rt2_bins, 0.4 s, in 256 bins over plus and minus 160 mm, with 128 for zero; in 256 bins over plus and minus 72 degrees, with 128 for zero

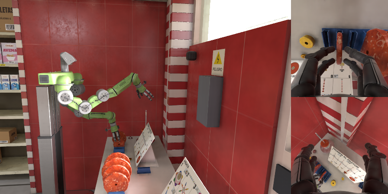R 740 79 554, 50 41 -76, 63 -78 0, 126, tips 18 -74 147, 18 74 147, -18 74 147, -18 -74 147. L 463 127 120, 25 0 -97, 0 100 0, 23, tips 18 19 147, 18 -19 147, -18 -20 147, -18 19 147. Base. Camera 538 -1669 864, 11 98 -17, 99 -11 1

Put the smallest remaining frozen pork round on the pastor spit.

0 128 128 128 128 128 128 0 128 128 128 128 128 128 128 128 128 128 128 128 129 128 124 128 128 128 217 128 128 128 128 128 128 128 128 128 128 129 128 128 128 128
